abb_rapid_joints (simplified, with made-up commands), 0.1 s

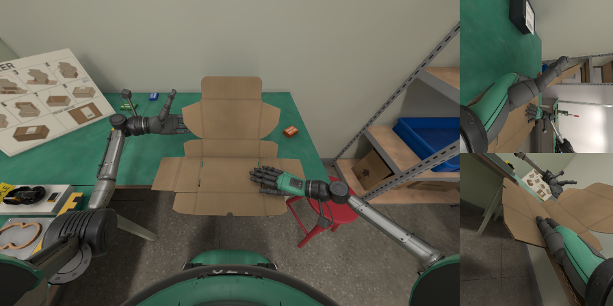R joints -6 52 -21 106 108 -37 -80, 371 -156 746, 18 39 -91, 39 82 42, 31, tips 56 104 75, 27 144 96, 4 155 101, -18 146 97, -40 123 86. L joints 33 17 3 69 97 -89 40, 533 144 963, -35 -91 23, -76 42 50, 38, tips 110 -55 63, 21 -106 124, 3 -110 124, -13 -111 121, -29 -104 102. Torso joints 262. Base. Head 0 46. Camera 122 1 1309, 62 0 -79, 0 -100 0
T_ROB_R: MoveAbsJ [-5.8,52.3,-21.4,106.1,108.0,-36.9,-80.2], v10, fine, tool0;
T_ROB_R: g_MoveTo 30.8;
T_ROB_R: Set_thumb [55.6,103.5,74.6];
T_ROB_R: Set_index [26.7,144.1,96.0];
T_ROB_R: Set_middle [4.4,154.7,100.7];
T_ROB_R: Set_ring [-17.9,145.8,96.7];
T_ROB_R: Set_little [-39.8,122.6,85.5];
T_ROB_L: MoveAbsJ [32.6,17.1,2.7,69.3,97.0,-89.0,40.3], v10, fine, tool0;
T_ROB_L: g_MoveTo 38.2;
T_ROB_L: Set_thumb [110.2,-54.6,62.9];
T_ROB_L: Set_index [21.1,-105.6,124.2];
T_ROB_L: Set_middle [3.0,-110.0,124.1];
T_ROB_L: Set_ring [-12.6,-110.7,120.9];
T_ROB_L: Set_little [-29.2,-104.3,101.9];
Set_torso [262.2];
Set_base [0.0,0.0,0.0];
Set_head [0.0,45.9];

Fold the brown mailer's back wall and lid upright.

T_ROB_R: MoveAbsJ [-2.4,53.6,-26.0,105.1,102.3,-36.4,-73.6], v200, fine, tool0;
T_ROB_R: g_MoveTo 15.8;
T_ROB_R: Set_thumb [54.1,103.7,75.5];
T_ROB_R: Set_index [26.5,133.9,106.3];
T_ROB_R: Set_middle [2.4,140.8,114.1];
T_ROB_R: Set_ring [-17.2,135.1,107.2];
T_ROB_R: Set_little [-39.8,120.5,88.2];
T_ROB_L: MoveAbsJ [34.0,17.9,1.0,69.2,96.7,-92.8,32.9], v100, fine, tool0;
T_ROB_L: g_MoveTo 39.1;
T_ROB_L: Set_thumb [110.3,-54.4,62.0];
T_ROB_L: Set_index [21.0,-105.9,124.4];
T_ROB_L: Set_middle [2.5,-110.3,124.6];
T_ROB_L: Set_ring [-13.1,-109.4,120.4];
T_ROB_L: Set_little [-28.4,-104.9,102.1];
Set_base [0.1,0.0,0.0];
